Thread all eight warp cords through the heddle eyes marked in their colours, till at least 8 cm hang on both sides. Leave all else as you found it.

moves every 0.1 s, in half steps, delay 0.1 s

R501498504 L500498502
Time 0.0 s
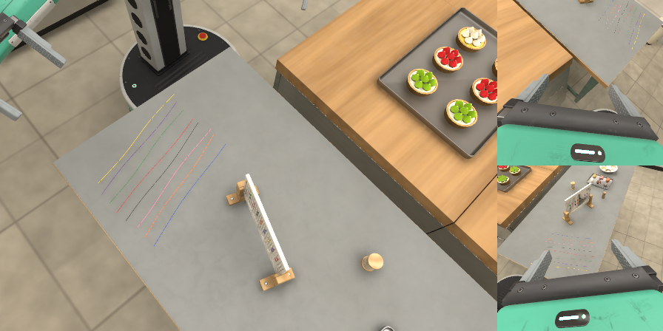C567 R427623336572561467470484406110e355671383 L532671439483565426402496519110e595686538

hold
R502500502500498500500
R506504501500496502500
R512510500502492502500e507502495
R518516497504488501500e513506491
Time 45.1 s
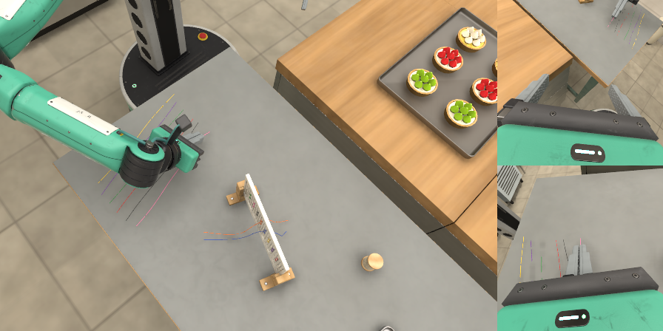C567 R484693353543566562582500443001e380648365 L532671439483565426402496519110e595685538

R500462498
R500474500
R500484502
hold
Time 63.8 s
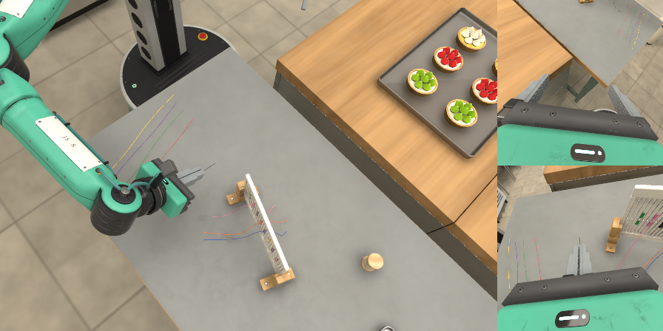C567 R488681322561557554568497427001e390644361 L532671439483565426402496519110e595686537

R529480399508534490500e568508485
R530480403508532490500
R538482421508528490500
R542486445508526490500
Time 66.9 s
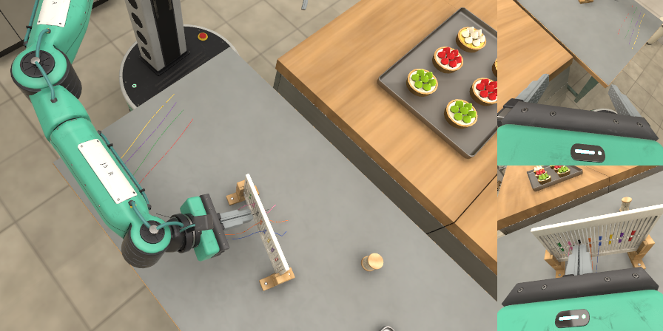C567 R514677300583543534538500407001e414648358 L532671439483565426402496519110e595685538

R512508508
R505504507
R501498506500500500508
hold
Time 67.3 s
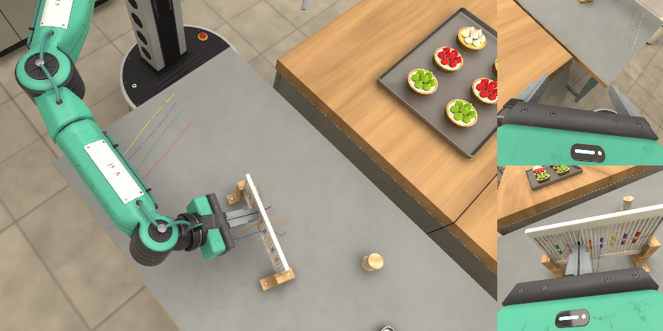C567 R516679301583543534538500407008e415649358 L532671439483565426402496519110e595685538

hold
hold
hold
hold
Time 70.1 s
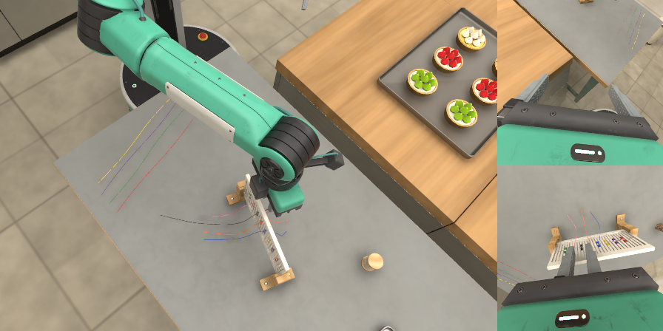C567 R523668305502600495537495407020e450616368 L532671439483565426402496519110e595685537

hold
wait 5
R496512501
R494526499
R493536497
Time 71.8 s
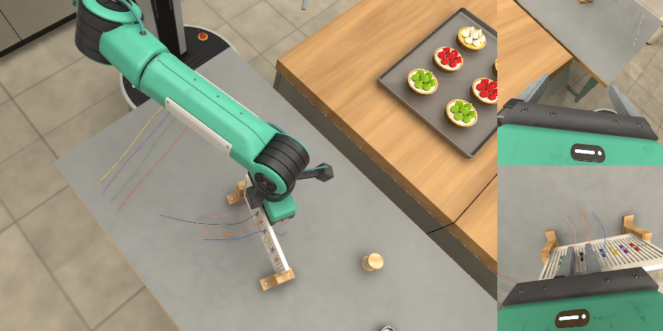C567 R522679304502600495537495407020e449620366 L532671439483565426402496520110e595685538

hold
hold
R503498504500498498500
R510496508501496494500
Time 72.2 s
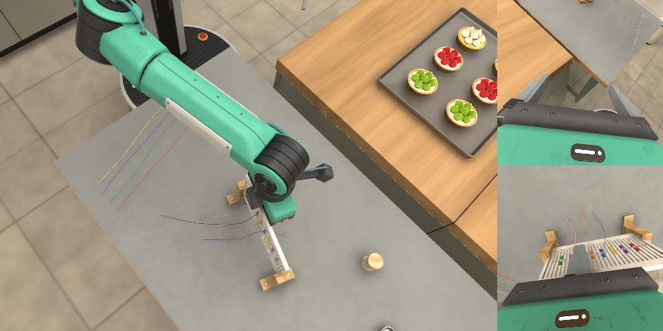C567 R522680304502600495537495407000e449621366 L532671439483565426402496519110e595685538

R523496512502492487500
R536494517504486481500
R545496522506482477500
R549494521505480475500
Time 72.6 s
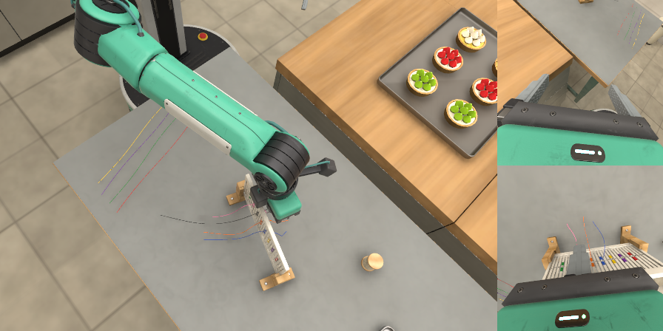C567 R527679306511599497542493410000e448621366 L532671439483565426402496519110e595685538

R549494521505480473500
R549494523505482473500
R547494523505482475500
R547494523505482475500
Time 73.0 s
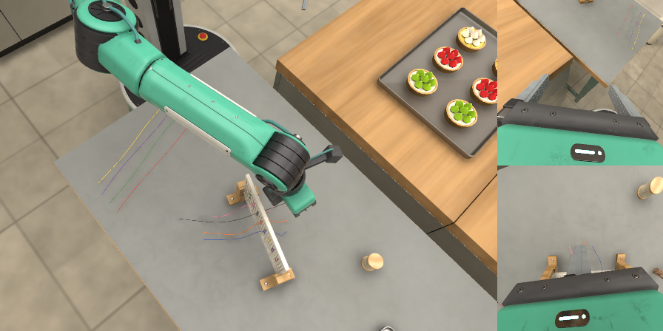C567 R539678311532595505554486417000e447626364 L532671439483565426402496519110e595685538

R541492521506484477500
R527494515503488483500
R516496509500494492510
R505496507501498496509
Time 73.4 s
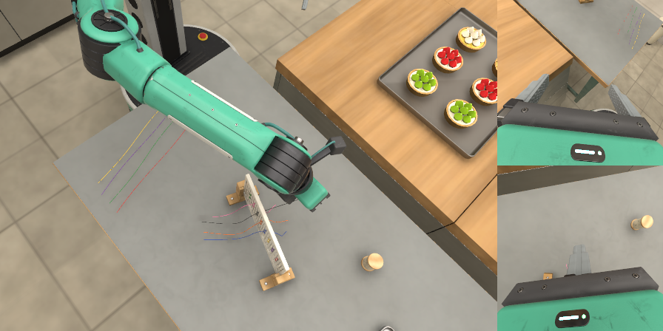C567 R547677314544589512560481422000e448629364 L532671439483565426402496519110e595685538

hold
R498498502500500500500
hold
hold
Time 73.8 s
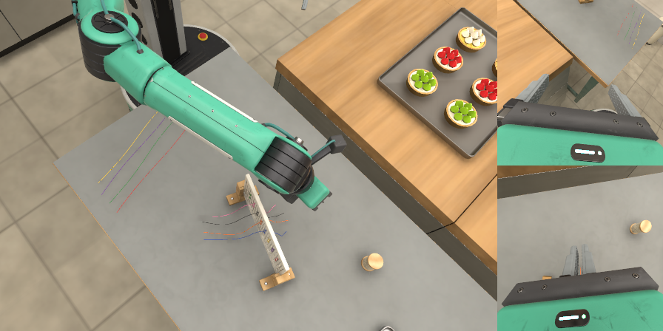C567 R548677314545588512560480423008e449629364 L532671439483565426402496519110e595685538

hold
hold
hold
hold
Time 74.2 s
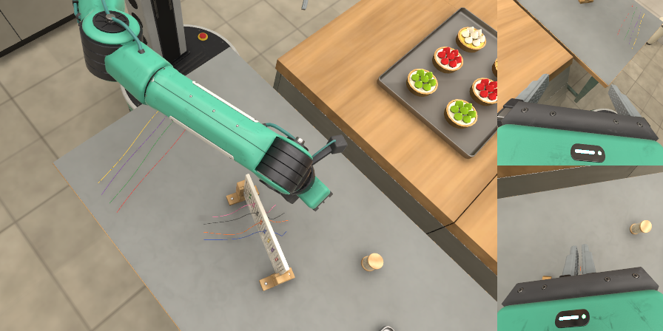C567 R548677314545588512560480423008e449629364 L532671439483565426402496519110e595685538

hold
hold
hold
hold
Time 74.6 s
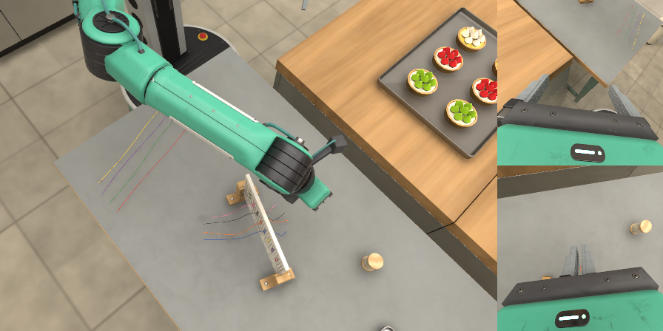C567 R548677314545588512560480423008e449629364 L532671439483565426402496519110e595685538

R487490509502498500500
R474482513504496499500
R454468523506494497500
R433458533509492496500
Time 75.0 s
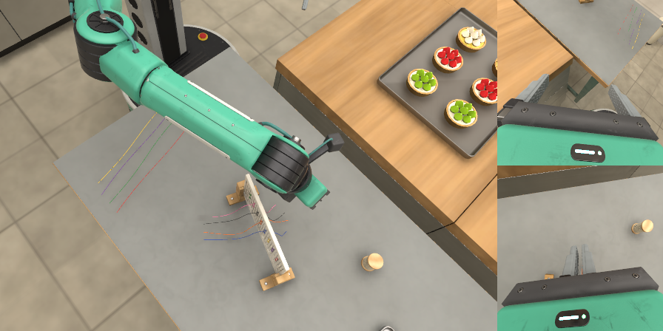C567 R544675316545588515562481424008e441627362 L532671439483565426402496520110e595685538

R414456541514488497500e414482488
R407462545514486497500e409488491
R401476548516484497500e403500494
R400492550518484497500
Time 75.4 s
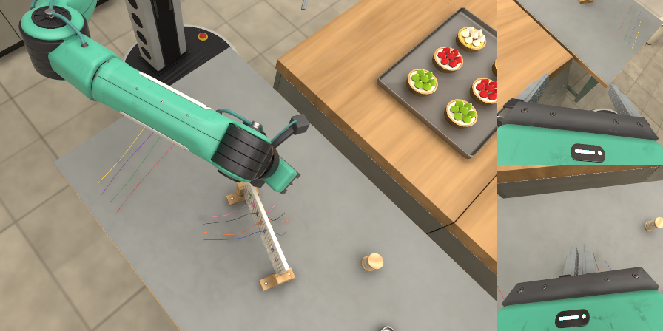C567 R526667324546585526568486428008e419624360 L532671439483565426402496520110e595686537

R400508550518484497500
R400522550516486497500
R401530548516486497500
R403536547516486497500e423526511
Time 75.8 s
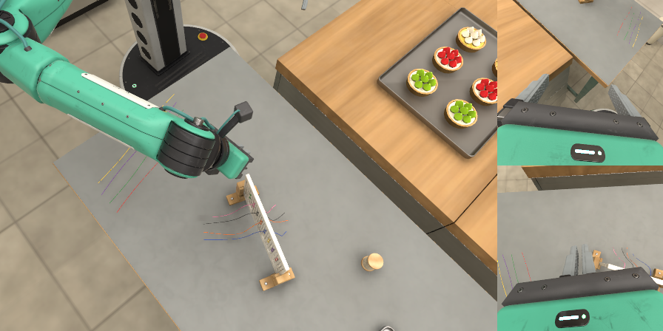C567 R504669334545580540575492434008e398630361 L532671439483565426402496520110e595686538

R405540547516484497500
R405538547516484497500
R403540547516486497500
R407540547516486497500
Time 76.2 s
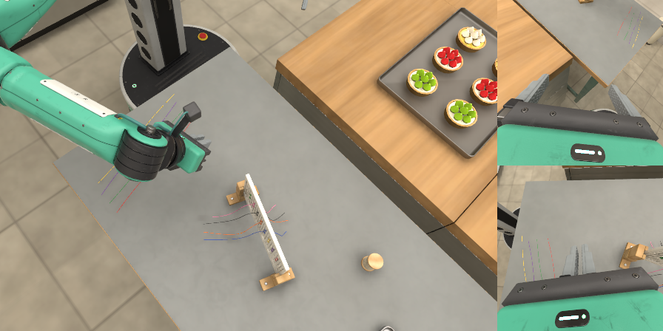C567 R486677342542575552580496441008e385635363 L532671439483565426402496520110e595685538

R425548543514486497500
R446554539512488498500
R473546528508492498500
R491532516504494499500
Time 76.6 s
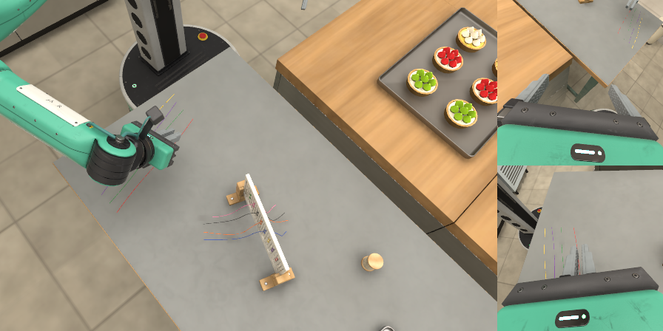C567 R470687351539568562585499448008e372641368 L532671439483565426402496520110e595685538

R500516508
hold
hold
hold
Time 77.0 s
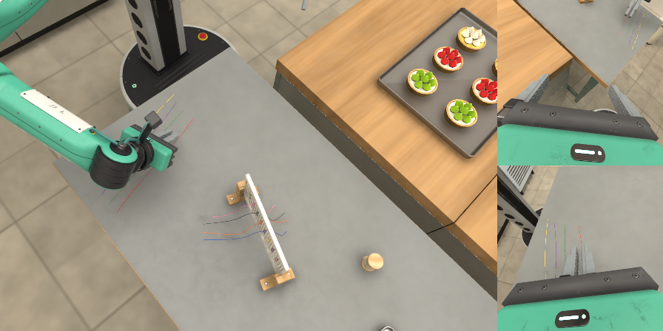C567 R469692352537567565587500450008e372642368 L532671439483565426402496520110e595686538

hold
hold
R502496502
hold
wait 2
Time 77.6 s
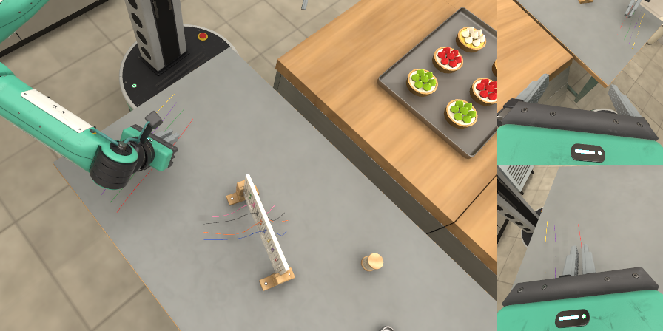C567 R469692352537567565587500450008e372642368 L532671439483565426402496519110e595685538

R504504509
R507510517500502500500
R513520526
R516526531500502500500e506498499
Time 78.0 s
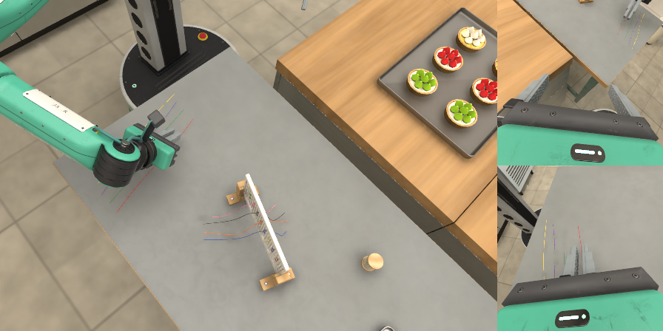C567 R470694354538567564586500450008e372643368 L532671439483565426402496519110e595685538

R516526530500502500500
R513522524500502500500
R507518515
R502512508
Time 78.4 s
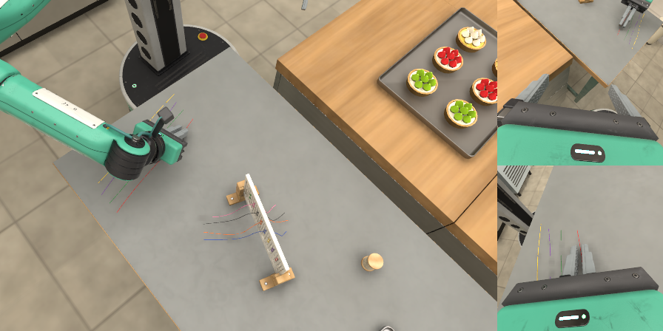C567 R474700360538567564586500449008e373643368 L532671439483565426402496519110e595686537

hold
hold
R498500502500500500497
hold
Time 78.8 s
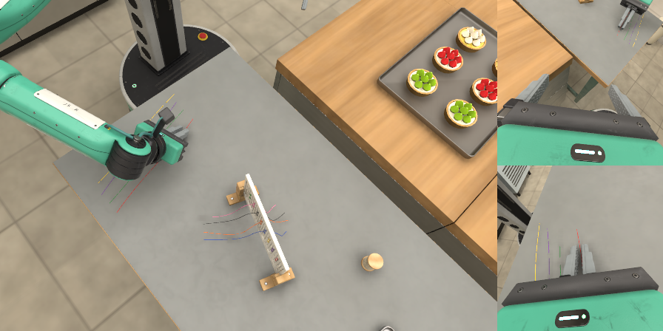C567 R474701360539567564586500449006e373643368 L532671439483565426402496519110e595686537

hold
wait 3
R498492502
R500482500
R502466498
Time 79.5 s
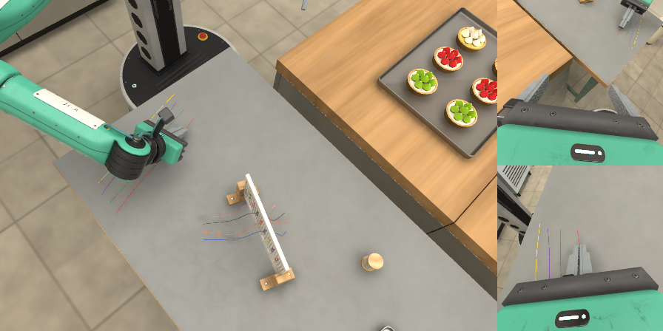C567 R474699360539566564586500449001e373643368 L532671439483565426402496519110e595686537

R502454498
R502448498
R500450498
R500460500
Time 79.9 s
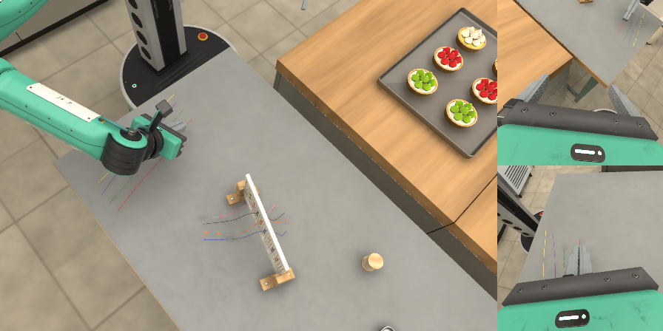C567 R474691359539567564586500449001e372642368 L532671439483565426402496519110e595686537

R500472500
R502486502
hold
hold
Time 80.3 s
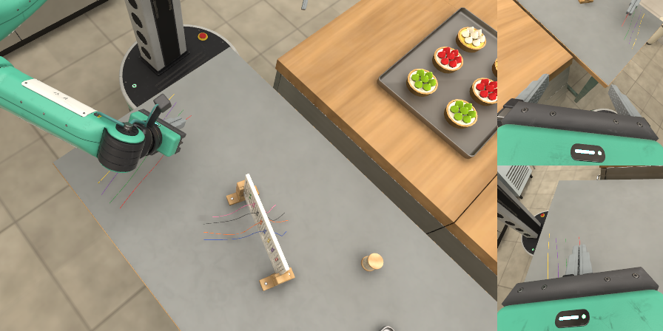C567 R474686358538566564586500449001e372641368 L532671439483565426402496519110e595686537

hold
R503496493498504500500
R508494478498508498500
R518492456499514496500
R524492434499522494500e522492490
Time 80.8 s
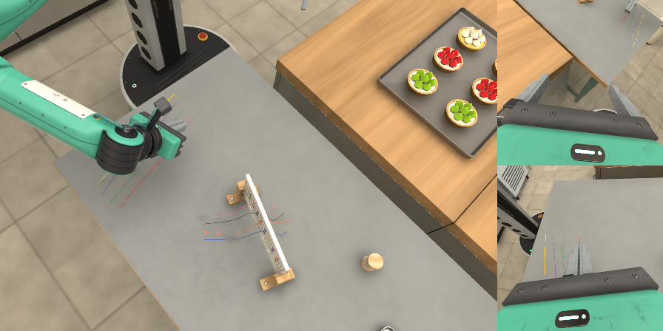C567 R476685353543566561583499444001e373641368 L532671439483565426402496519110e595686537

R531490417498528492500
R535486408498530490500
R536486401498532490500
R537486399500532490500
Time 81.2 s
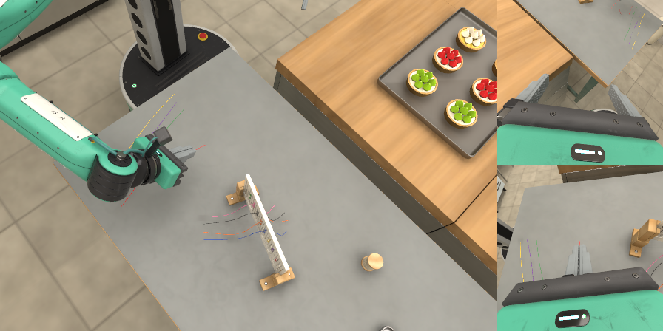C567 R483683333559563550568493427001e380640365 L532671439483565426402496519110e595686537

R536484401500532490500
R536486401500532488500e548502483
R536484399500532488500e555500481
R536486399502532487500e562502482
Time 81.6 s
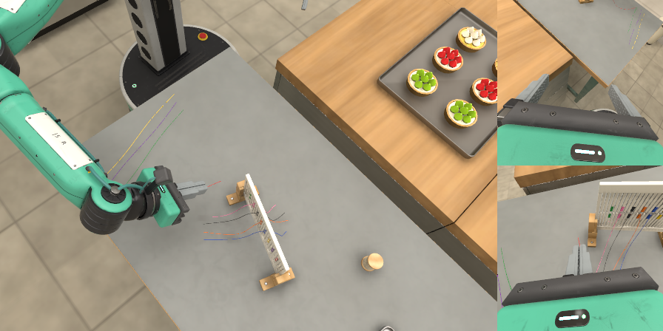C567 R491680311574557535549490413001e390641361 L532671439483565426402496519110e594685538

R536486399502532487500e562512486
R536484399501532485500e570516484
R536482399501532485500
R536482403503530485500
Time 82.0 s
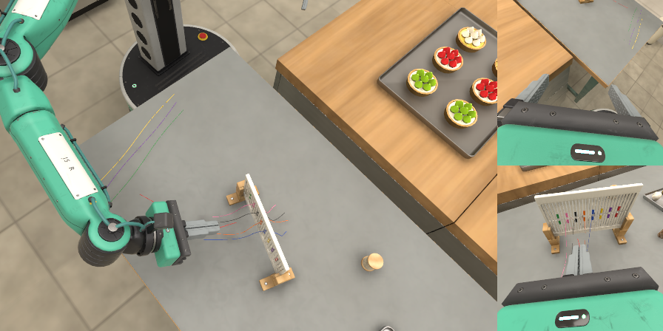C567 R498678291585549521530488405001e400642359 L532671439483565426402496519110e595685538

R542486423503528485500
R547488446503526485500
R540490476502520487500
R528494499500514492500
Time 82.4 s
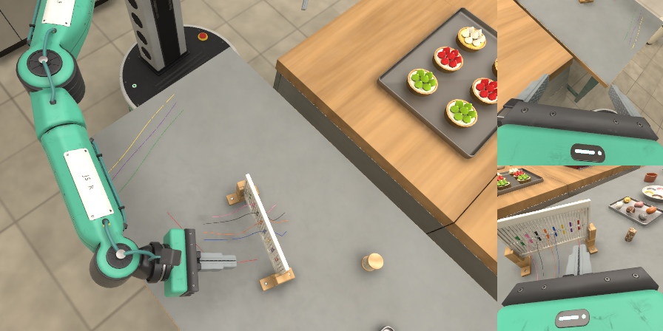C567 R507676275592539505510490401001e417646358 L532671439483565426402496519110e595685538

R513494506
hold
R501498504
hold
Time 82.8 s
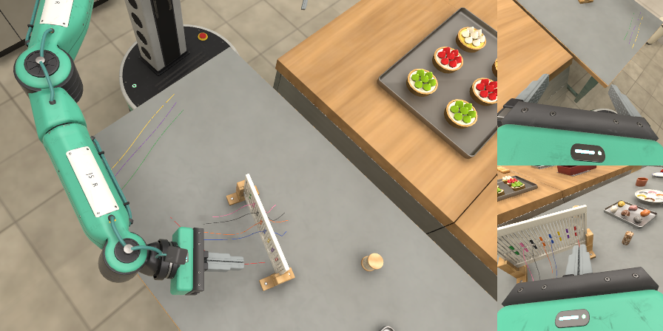C567 R509675275593537501505490401001e416647358 L532671439483565426402496519110e595685538

hold
hold
R499496504
R497496507
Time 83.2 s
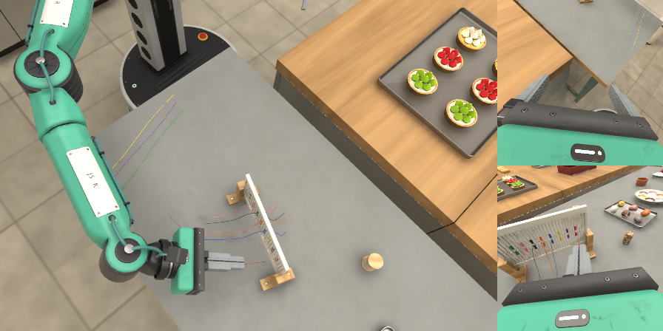C567 R509675276593537501505490401001e416647358 L532671439483565426402496519110e594685538

hold
hold
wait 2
R507492505
R515488503
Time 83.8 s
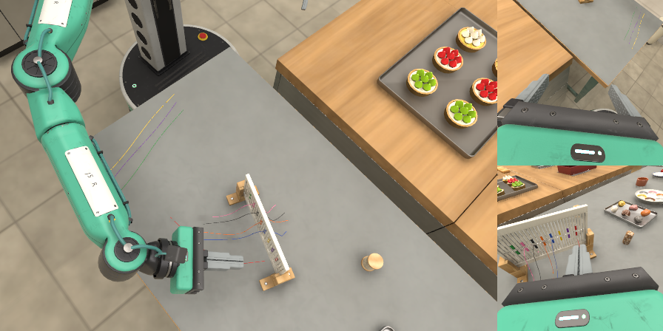C567 R509675276593537501505490401001e415647358 L532671439483565426402496519110e594685538

R521488504
R520488506
R516490507
R512494508
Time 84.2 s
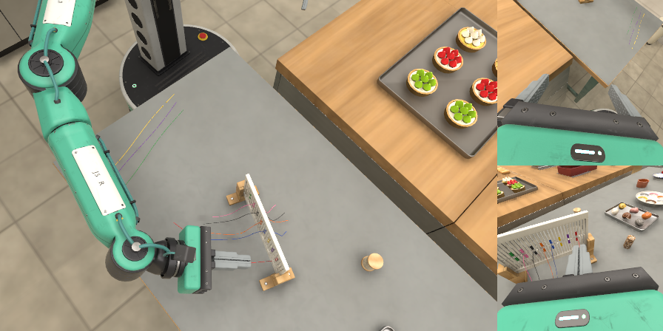C567 R513673276593537501505490401001e418646358 L532671439483565426402496519110e594685538

R510496508
R507496507
hold
hold
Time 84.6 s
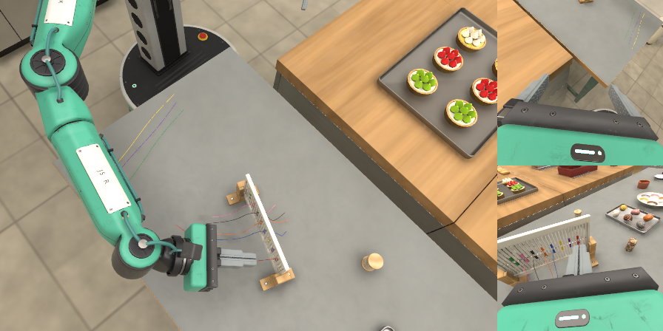C567 R515673277593537501505490401001e419646358 L532671439483565426402496519110e595685538

hold
R509500506
R518504507
R524508508
R526510507
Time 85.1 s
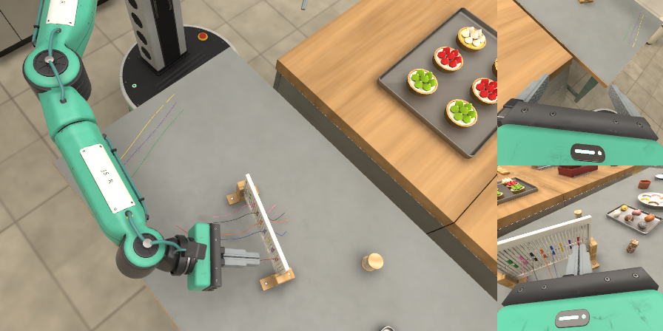C567 R517674277593537501506490401001e420647358 L532671439483565426402496519110e594685538

R526512507
R520514506
R516512507
R511508506
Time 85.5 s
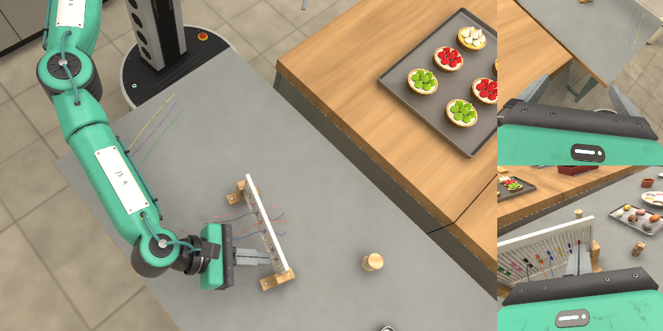C567 R523677278593537502506490401001e425648358 L532671439483565426402496519110e594685538

R507504505
R501500504500500500508
hold
hold
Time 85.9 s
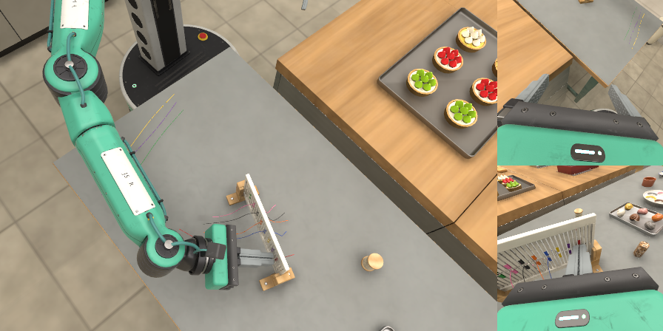C567 R524679278593537501505490401002e427649358 L532671439483565426402496519110e595685538

hold
hold
hold
hold
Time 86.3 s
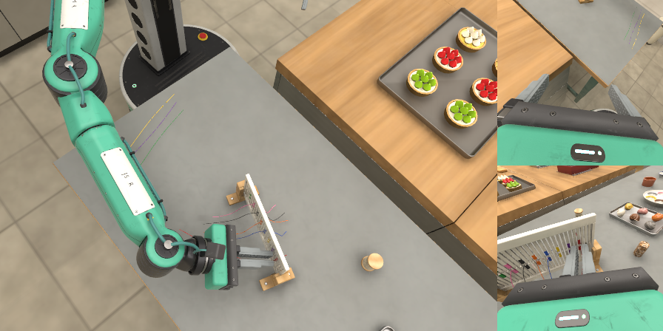C567 R524679278593537501505490401008e427649358 L532671439483565426402496519110e594685538

hold
R496490503497502507500
R490482502492502514500
R484468501488502521500
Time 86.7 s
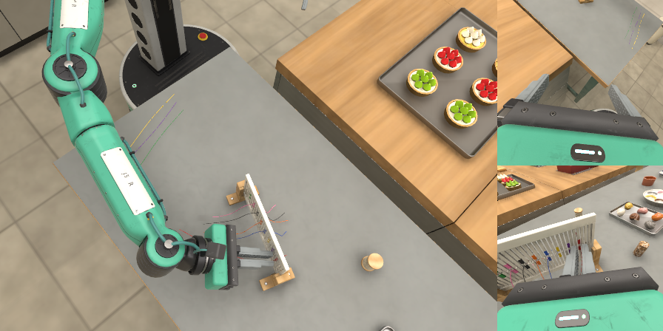C567 R524678278592540500505489401008e425647358 L532671439483565426402496519110e594685538

R480462500485504527500
R484458503484506532500e491434504
R491458508482506532500e497428507
R494458509482506532500e504434509
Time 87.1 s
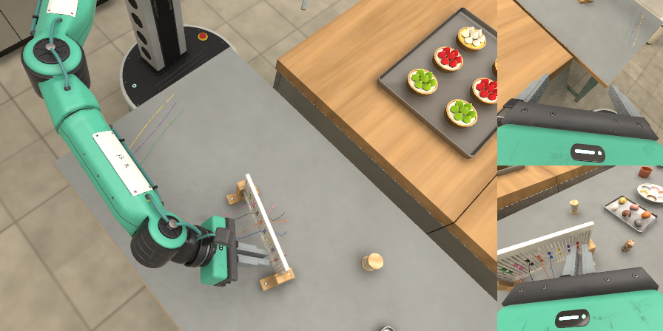C567 R521671278582557492505479402008e421633358 L532671439483565426402496519110e595686538

R494460509482506532500
R494458509482506532500
R494456511484504532500
R496458513484504534500
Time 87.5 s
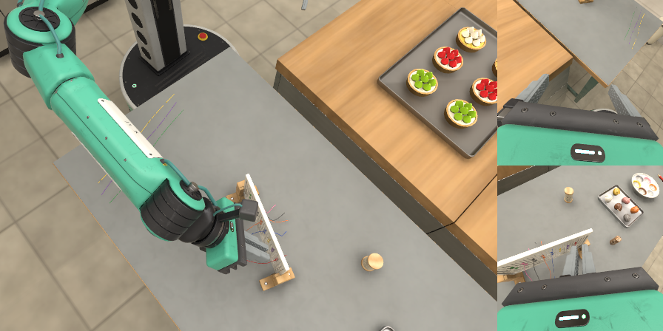C567 R520662279566573480508467406008e422620361 L532671439483565426402496520110e595686537

R500464512484506534520e535462514
R509468513482506532500e539472511
R515474515482506532500e547478511
R524484520482506532500e558484513
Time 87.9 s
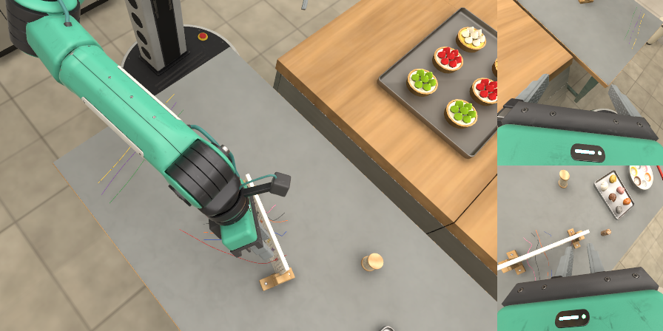C567 R520656281545583468513458410028e429612364 L532671439483565426402496519110e595685538

R533492522484506532500e568492515
R539498521484506532500e577498518
R539504521482504532500e578506515
R532520516482504532500e572518515
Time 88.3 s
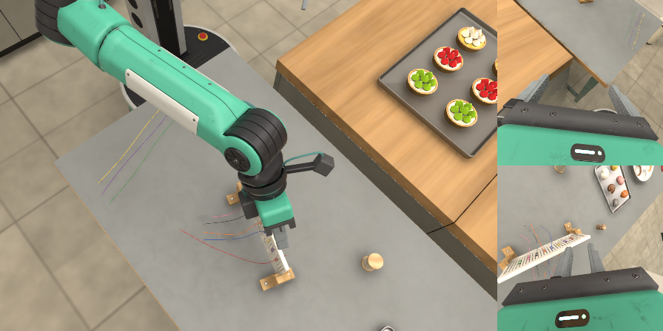C567 R527655285526586457519452415028e439610367 L532671439483565426402496519110e595686537

R521538512483506530500e565526512
R511550504487506525500e557530509
R504554499488504523500e546536507
R500544500491502516500e533536502
